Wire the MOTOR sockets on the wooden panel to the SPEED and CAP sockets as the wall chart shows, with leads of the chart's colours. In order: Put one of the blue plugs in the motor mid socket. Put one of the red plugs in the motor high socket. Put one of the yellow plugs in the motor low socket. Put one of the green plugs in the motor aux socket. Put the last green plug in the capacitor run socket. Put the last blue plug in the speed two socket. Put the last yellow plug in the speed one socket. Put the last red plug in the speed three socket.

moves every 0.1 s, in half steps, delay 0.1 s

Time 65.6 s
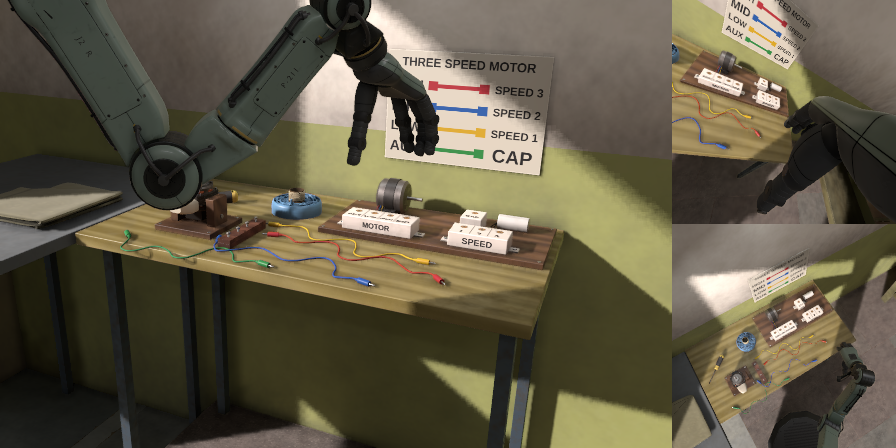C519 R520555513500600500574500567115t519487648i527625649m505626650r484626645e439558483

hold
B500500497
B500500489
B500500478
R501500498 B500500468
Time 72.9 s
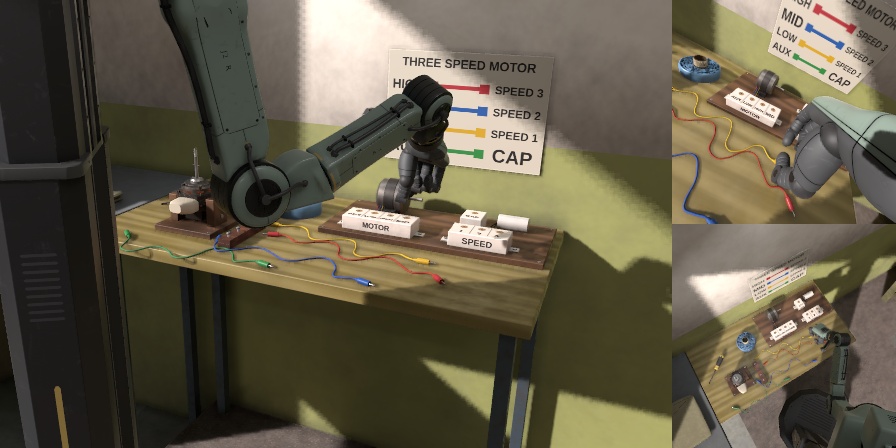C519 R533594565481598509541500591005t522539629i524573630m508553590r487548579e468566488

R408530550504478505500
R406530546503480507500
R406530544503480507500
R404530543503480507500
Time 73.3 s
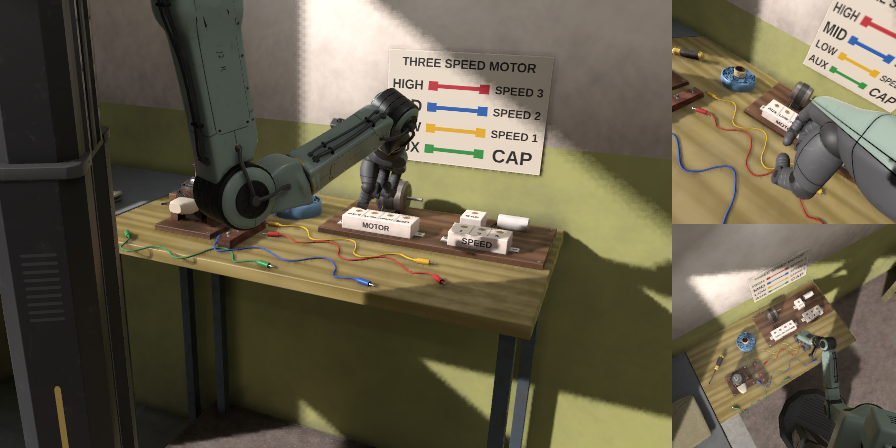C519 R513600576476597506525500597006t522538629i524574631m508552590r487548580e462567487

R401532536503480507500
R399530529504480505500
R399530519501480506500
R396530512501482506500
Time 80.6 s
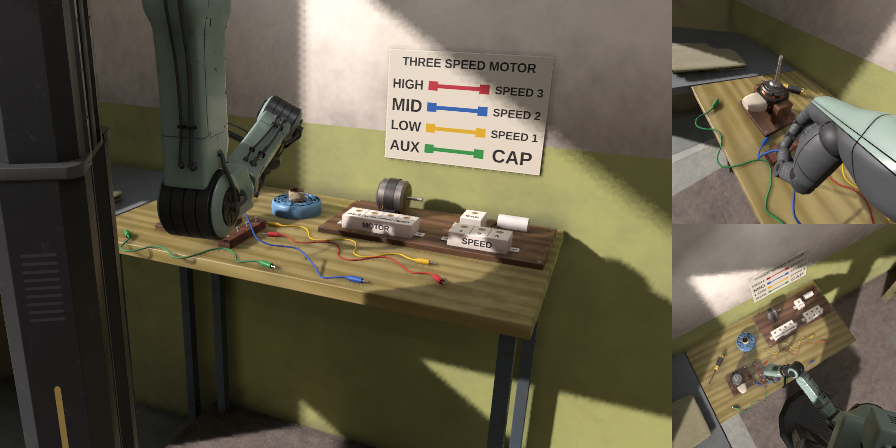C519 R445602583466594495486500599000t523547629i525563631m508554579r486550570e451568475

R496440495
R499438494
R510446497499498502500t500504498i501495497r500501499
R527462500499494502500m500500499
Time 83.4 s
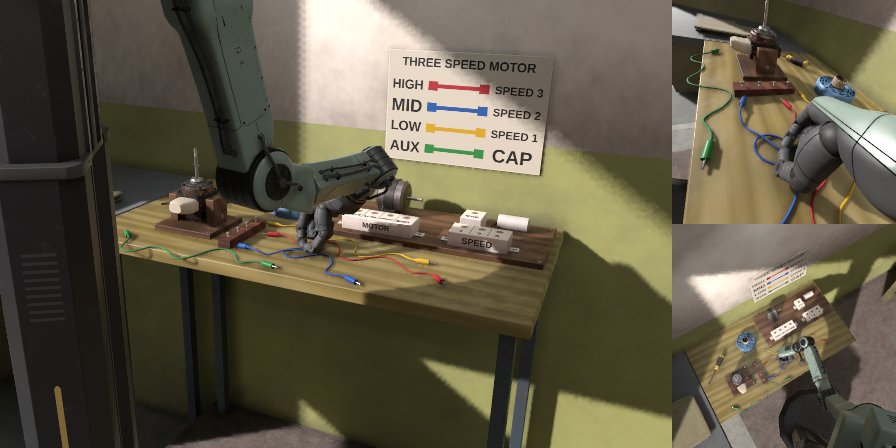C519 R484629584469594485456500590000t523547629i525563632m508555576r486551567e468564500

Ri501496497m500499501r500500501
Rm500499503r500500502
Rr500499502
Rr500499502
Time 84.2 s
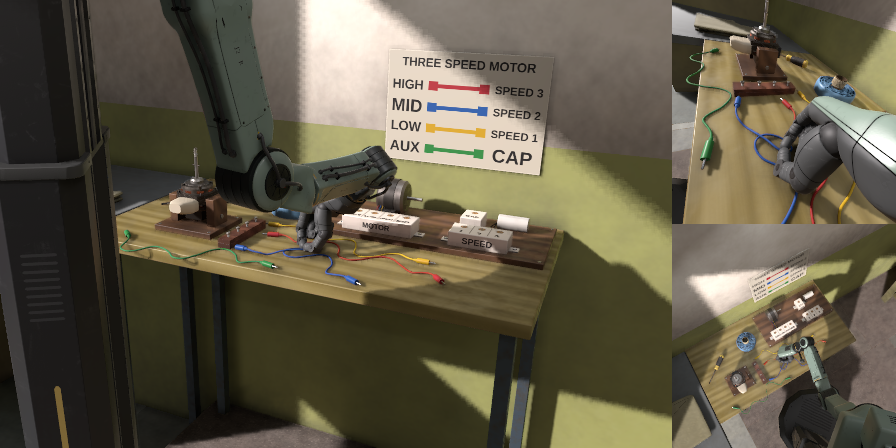C519 R484629584469594485456500590000t523547629i525563631m508553579r486550570e468564499

hold
hold
hold
hold
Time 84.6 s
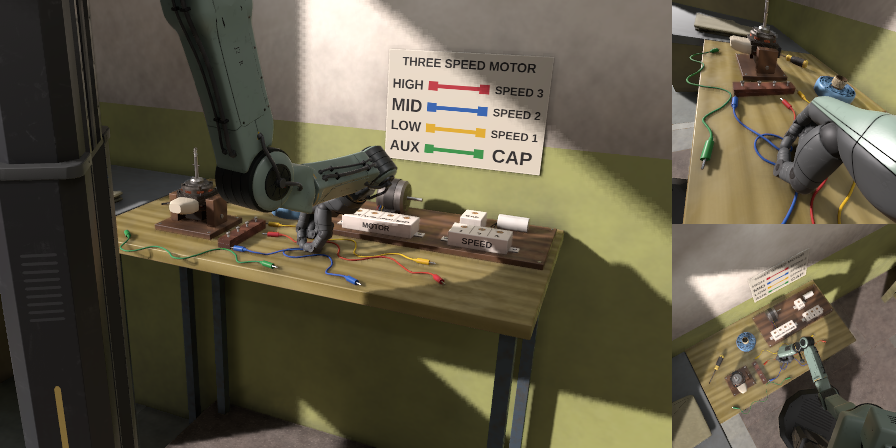C519 R484629584469594485456500590000t523547629i525563631m508553579r486550570e468564499

R500500500500498500500
hold
hold
hold
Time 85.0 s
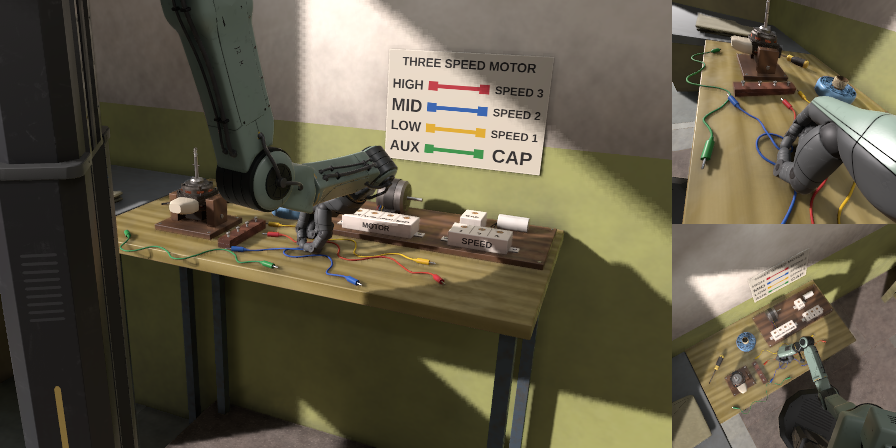C519 R484629584469594485456500590000t523547629i525563631m508553579r486550570e468564500

hold
R511500498500504500500
R525500496500508500500
R532498496500508500500
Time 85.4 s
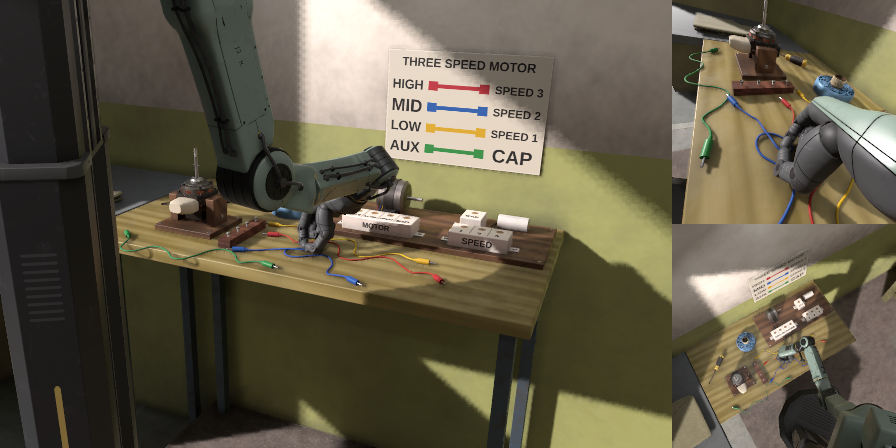C519 R486629584469594485458500591000t523547629i525563631m508553579r486550570e468564500

R532498496500508500500i501496498r500500501
R531500495500508500500t499500499i500500498m500500502r500499503
R523500494500506500500t499494500i499508499m500501504r500499506
R514500498t499490500i498512499m500499508r500499507
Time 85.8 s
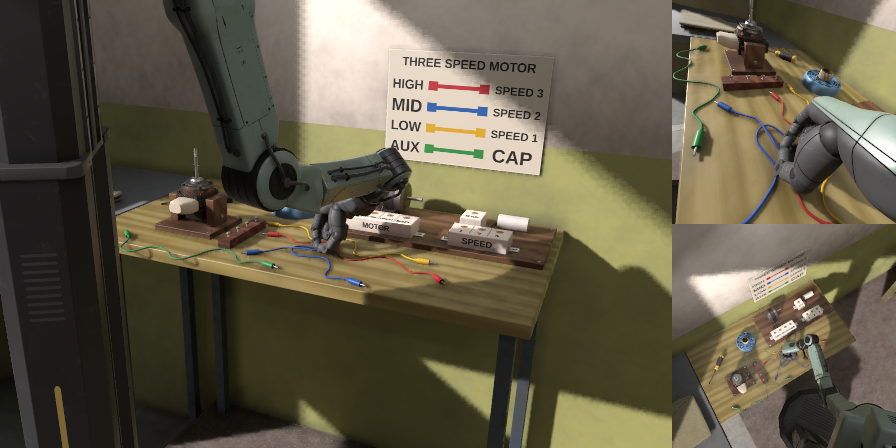C519 R493629583468594488463500593000t523547628i525564631m508553580r486550572e470564500

Rt500490501i499511501r500499506
R500500500m500499505
R500496500
R500484500m500500502
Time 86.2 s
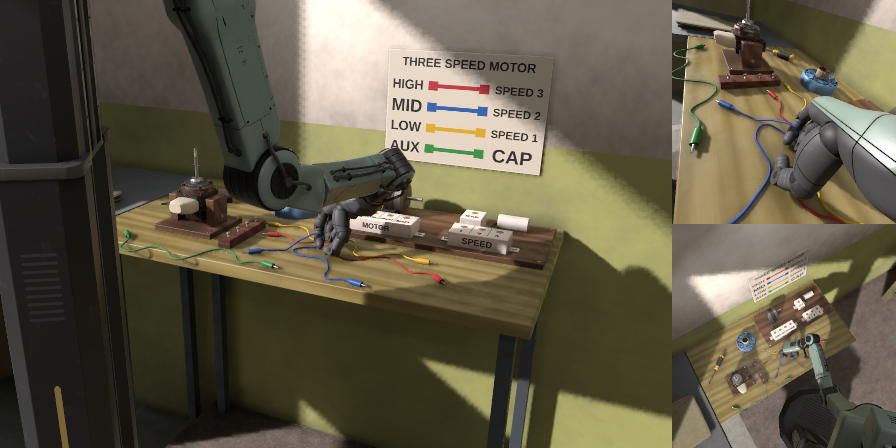C519 R494629583468594488464500593008t522536629i524576631m508552588r486548579e471564500

R498472499500502500500
R490466498
R477470498500504500500
R451482497500512500500
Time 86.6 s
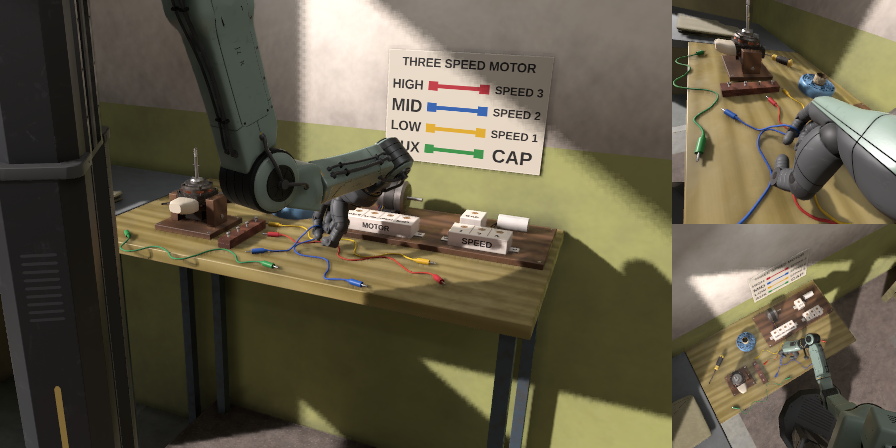C519 R492623582468594488465500594009t522536629i524576631m508552590r486548579e470564498

R425496496500518500500
R409502494500522500500
R405502492500522500500
R405502492500522503500
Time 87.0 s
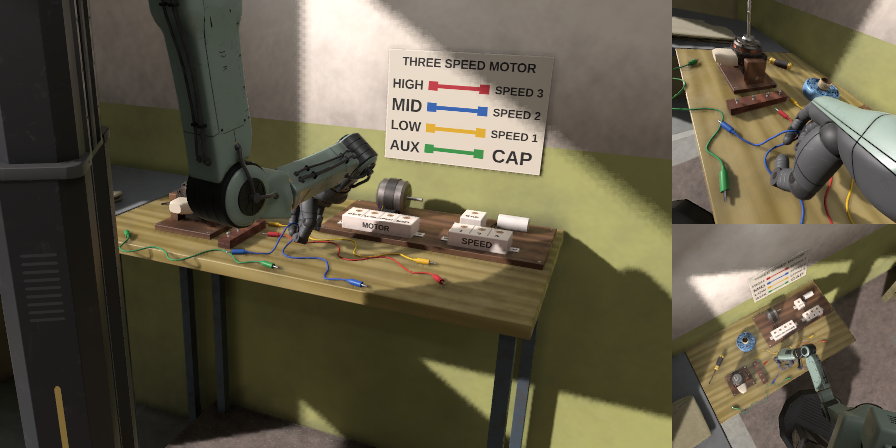C519 R476621582467594492478501598009t522536629i524576631m508552590r486548579e459567488

R411504494500522503500
R435512496502518501500
R463518496502512501500
R485514497502506501500
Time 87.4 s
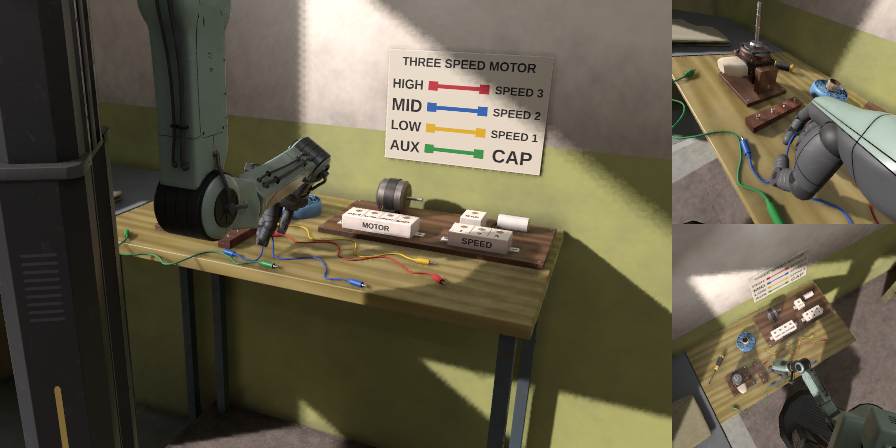C519 R459623581466594497493500600009t522536629i524576631m508552590r486548579e450568475

hold
hold
hold
R502496501t500499500i499502500
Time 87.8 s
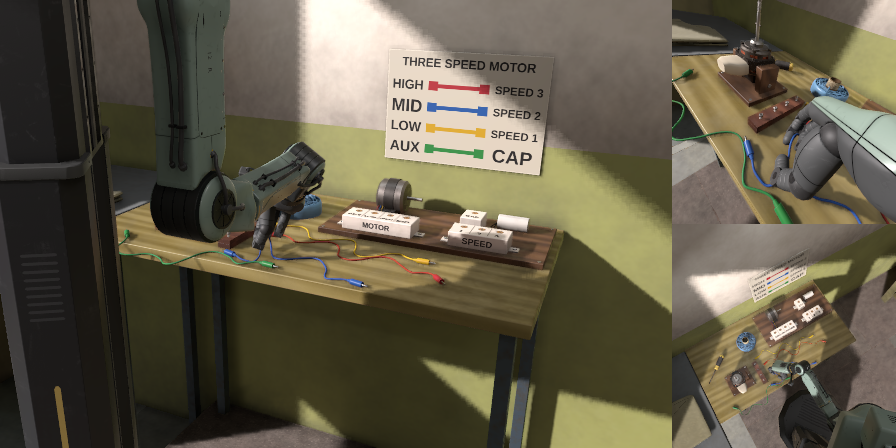C519 R458624581466594498494500600009t522536629i524576631m508552590r486548579e450568473

R502492501t500496500i499505500
R502490501t500492501i499508499
R503490500t500490501i499510499
R503490500t499489502i498511502
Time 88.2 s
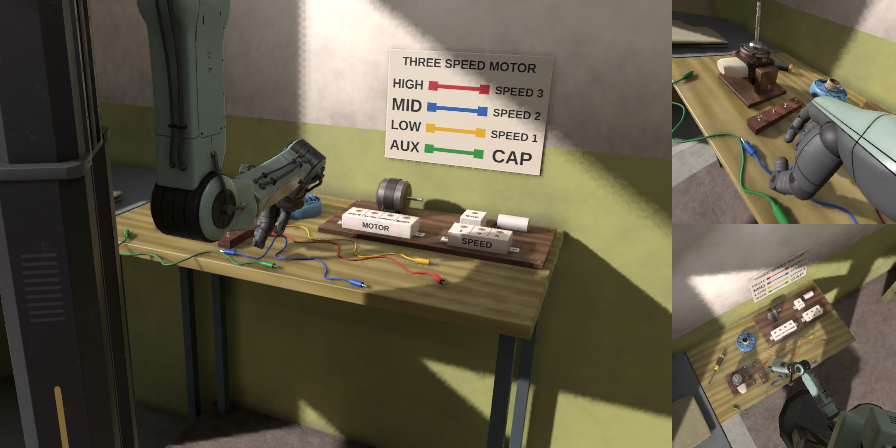C519 R458623581466594498494500600018t522530630i523582630m508552590r486548579e450568473

R503490500t497489507i497510508
R503490500t496489512i498509512
R504490501t498491515i499506514
R504490501
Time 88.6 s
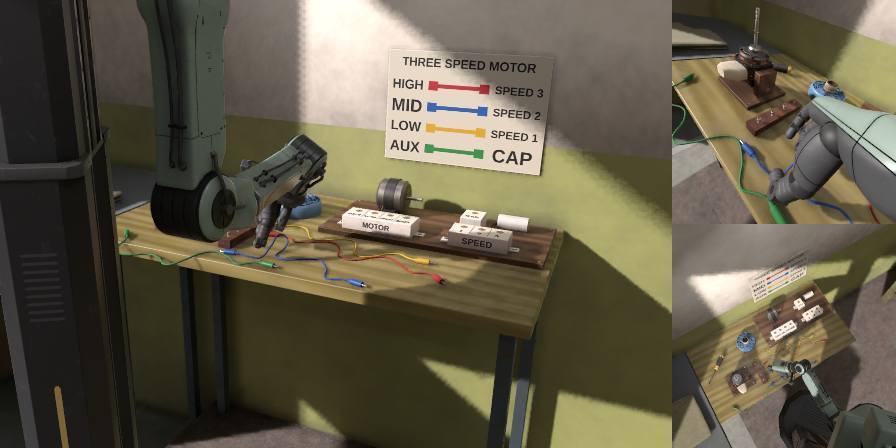C519 R459621581466594498494500600039t519516640i520596641m508552590r486548579e450568473

R503490500t501498505i500503505
R503490500
R503490500
R503490500t500499500
